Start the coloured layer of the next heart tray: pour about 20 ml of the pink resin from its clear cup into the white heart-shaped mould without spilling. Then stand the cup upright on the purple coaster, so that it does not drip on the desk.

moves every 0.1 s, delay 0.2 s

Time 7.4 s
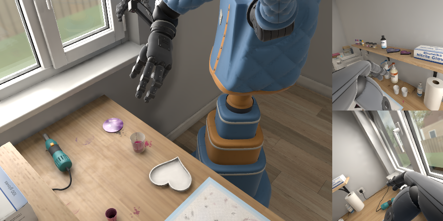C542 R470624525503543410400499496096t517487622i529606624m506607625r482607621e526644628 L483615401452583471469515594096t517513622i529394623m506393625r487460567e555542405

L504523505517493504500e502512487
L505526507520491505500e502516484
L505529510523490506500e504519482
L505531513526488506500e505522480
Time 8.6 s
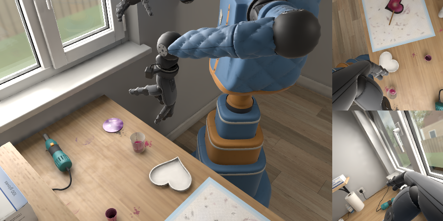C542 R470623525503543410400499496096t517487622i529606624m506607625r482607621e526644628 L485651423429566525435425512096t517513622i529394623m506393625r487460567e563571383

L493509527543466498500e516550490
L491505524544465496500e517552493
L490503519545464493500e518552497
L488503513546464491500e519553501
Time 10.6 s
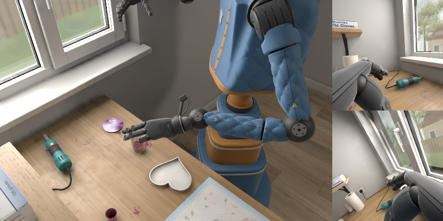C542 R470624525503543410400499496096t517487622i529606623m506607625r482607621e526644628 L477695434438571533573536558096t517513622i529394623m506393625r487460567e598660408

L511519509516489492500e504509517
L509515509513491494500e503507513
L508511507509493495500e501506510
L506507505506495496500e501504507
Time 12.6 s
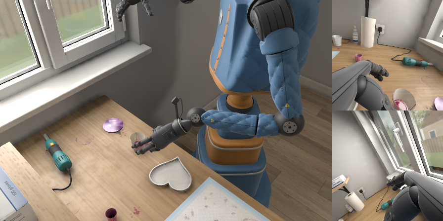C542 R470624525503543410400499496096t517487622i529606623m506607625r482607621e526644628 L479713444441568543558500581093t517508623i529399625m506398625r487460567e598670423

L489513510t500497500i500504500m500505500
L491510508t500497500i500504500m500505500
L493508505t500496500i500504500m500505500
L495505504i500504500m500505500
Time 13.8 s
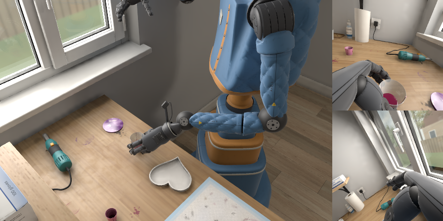C542 R470624525503543410400499496096t517487622i529606624m506607625r482607621e526644628 L471722450441568543558500581062t517495624i527416625m506416625r487460567e589676433

Lt500497500i500505500m500505500
Lt500497500i500505500m500505500
Lt500497500i500505500m500505500
Lt500501500i500502500m500505500
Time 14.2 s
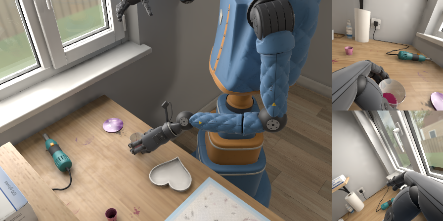C542 R470624525503543410400499496096t517487622i529606624m506607625r482607621e526644628 L471722450441568543558500581054t517493624i526422625m506422625r487460567e589676433

Lm500501500
Lt500495500i500502500m500501500r500500499
Lt501488499i500505499m500503499r500500497
Lt501485499i499507499m500505498
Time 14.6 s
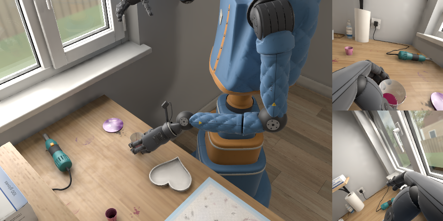C542 R470623525503543410400499496096t517487622i529606624m506607625r482607621e526644628 L471722450441568543558500581052t517494624i526424625m506426625r487460567e589676433

Lt501487499r500500497
Lt501486499i499510498m500508498r500500497
Lr500500497
Li499509499r500500497
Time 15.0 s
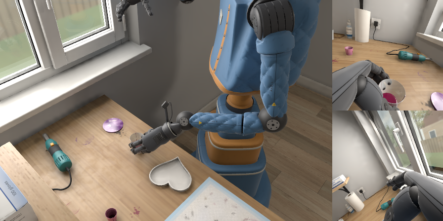C542 R470624525503543410400499496096t517487622i529606624m506607625r482607621e526644628 L471722449441568543558500581048t517490624i526425625m506426624r487460564e589676433

Lr500500497
hold
L501497500m500506499r500499497
L502492499e500498494
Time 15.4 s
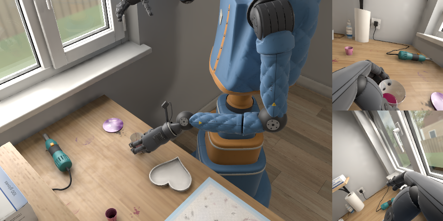C542 R470623525503543410400499496096t517487622i529606623m506607625r482607621e526644628 L471722450441568543558500581047t517491624i526426625m506427624r487460560e589676433

L504486497e502496490
L510481492498499500500t501485499r500499499e508494489
L516479486495498499500e514493489
L520481481490497498500e517493491
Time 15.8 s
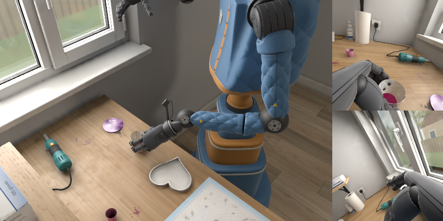C542 R470623525504543410400499496096t517487622i529606623m506607625r482607621e526644628 L472719448441568542558500581047t517491624i526426625m506427625r487459557e590675431

L521485480486497498500e517494494
L521489481484497497500e515495497
L520493482484497497500e514496499
L519495483484497497500
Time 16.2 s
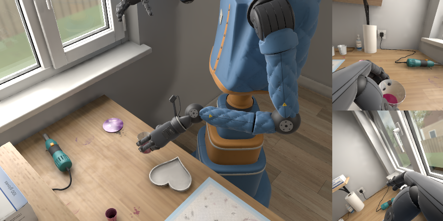C542 R470624525503543410400499496096t517487622i529606624m506607625r482607621e526644628 L482711439442577525555514583047t517491624i526426625m506427625r487458557e599671427

L519497484484498496500
L519498484484498496500
L519499484483498496500
L519502485483498496500
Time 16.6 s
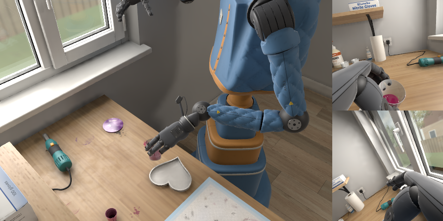C542 R470624525504543410400499496096t517487622i529606624m506607625r482607621e526644628 L489711432446584506553529580047t517491624i526426625m506427625r487458557e603670427

L519503484484497496500e509497501
L520504484485497496500
L520504484486498496500
L520506483488499497500
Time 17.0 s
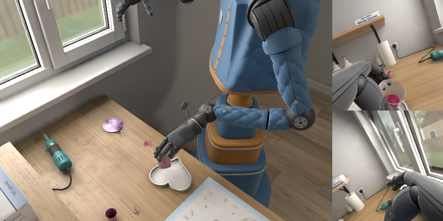C542 R470624525504543410400499496096t517487622i529606624m506607625r482607621e526644628 L498712423452586481553546572047t517491624i526426625m506427625r487458557e609668428

L518506484490499497500
L515505486494499498500
L512503489497499499500
L507501494
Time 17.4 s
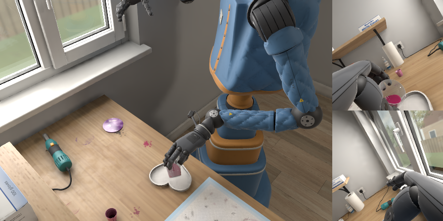C542 R470623525503543410400499496096t517487622i529606624m506607625r482607621e526644628 L506715416456584468554553565047t517491624i526426625m506427625r487458557e614665428

L503500498499500500500
hold
L501499501
hold
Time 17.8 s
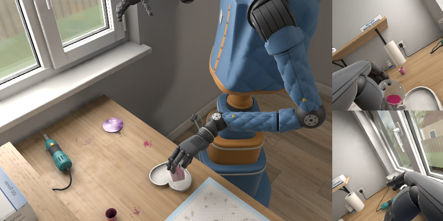C542 R470623525503543410400499496096t517487622i529606624m506607625r482607621e526644628 L508715414456583466554554564047t517491624i526426625m506427625r487458557e615665427

hold
L501500501497500499500
L500500502493500498500
L500501503490500497500e493505504
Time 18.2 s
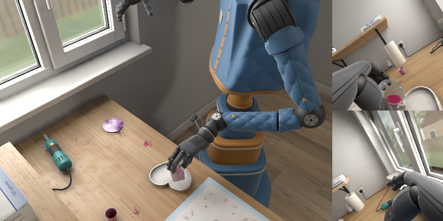C542 R470623525503543410400499496096t517487622i529606624m506607625r482607621e526644628 L508715414457583466554554564047t517491624i526426625m506427625r487458557e615665427

L500501503490500497500
L500502503490500497500
L500502504490500497500
L500501503490500497500
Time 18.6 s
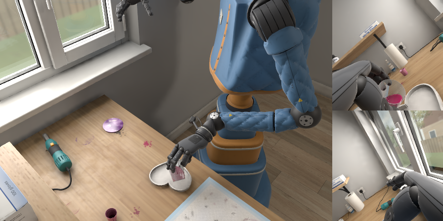C542 R470623525503543410400499496096t517487622i529606624m506607625r482607621e526644628 L508716415460580454557560556047t517491624i526426625m506427625r487458557e613667429

L500500503490500497500
L500499503490500497500
L500498503490500497500
L500497504491500497500
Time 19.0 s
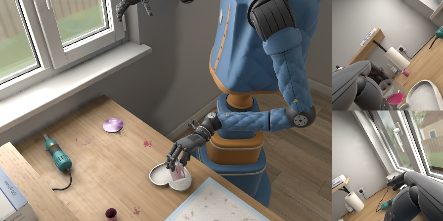C542 R470624525503543410400499496096t517487622i529606623m506607625r482607621e526644628 L507717416464573443560566546047t517491624i526426625m506427625r487458557e610669432

L500497503493500498500
L500498502494500498500
L500498502495500499500
L500498502496500499500
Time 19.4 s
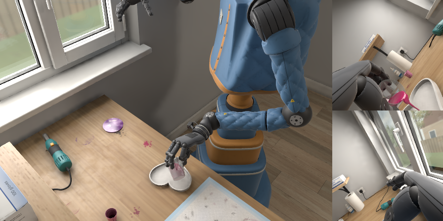C542 R470623525503543410400499496096t517487622i529606624m506607625r482607621e526644628 L507716417467567434562568538047t517491624i526426625m506427625r487458557e608670434

hold
L501499500499500500500
hold
hold
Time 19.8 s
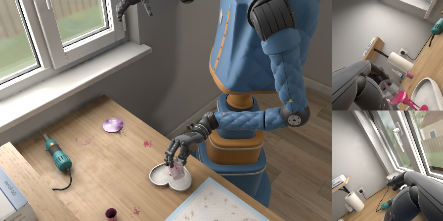C542 R470623525503543410400499496096t517487622i529606624m506607625r482607621e526644628 L507716417468564431563569535047t517491624i526426625m506427625r487458557e607671435

hold
hold
hold
hold
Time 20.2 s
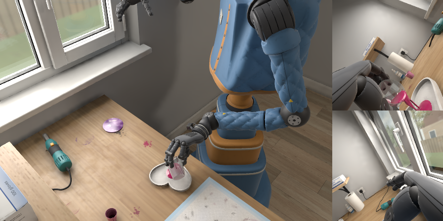C542 R470623525503543410400499496096t517487622i529606624m506607625r482607621e526644628 L507716417468564430563569534047t517491624i526426625m506427625r487458557e607671435

hold
hold
hold
hold
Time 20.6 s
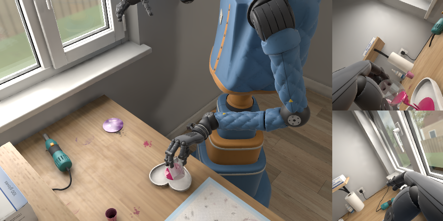C542 R470623525503543410400499496096t517487622i529606624m506607625r482607621e526644628 L507716417468564430563569534047t517491624i526426625m506427625r487458557e607671435

hold
hold
hold
hold
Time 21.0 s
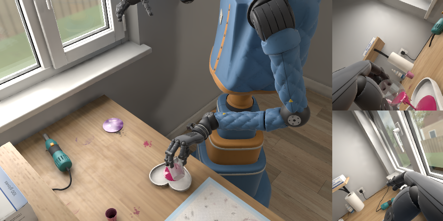C542 R470623525503543410400499496096t517487622i529606624m506607625r482607621e526644628 L507716417468564430563569534047t517491624i526426625m506427625r487458557e607671435

L501499500
hold
hold
hold
